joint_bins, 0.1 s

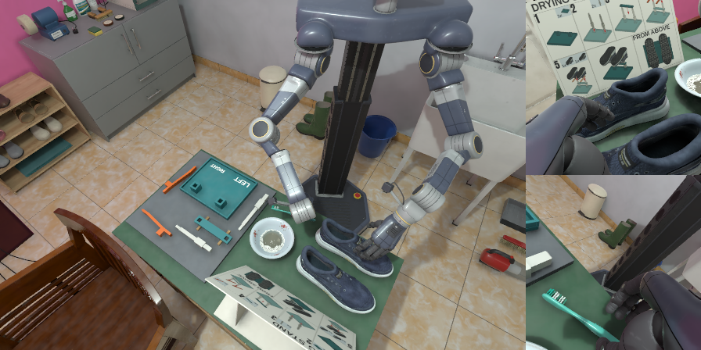R joints 31 60 -89 52 81 -107 -143, 429 -246 45, -3 -12 -99, -99 17 1, 31, tips 15 24 124, 21 69 125, 4 70 125, -12 70 122, -27 72 109. L joints 21 51 -65 67 64 -54 10, 577 -17 137, -20 -37 -91, -88 47 0, 92, tips 15 7 124, 21 -100 125, 4 -100 125, -12 -101 122, -28 -101 104. Torso joints 711. Base. Camera 1005 -270 1039, -59 -9 -80, -9 99 -5

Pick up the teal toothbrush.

126 127 123 123 131 133 126 65 128 130 128 128 125 128 128 126 128 128 126 128 128 126 128 128 128 128 128 128 128 128 245 128 128 128 128 128 128 128 128 128 128 128 128 128 128 128 128 128 128 128
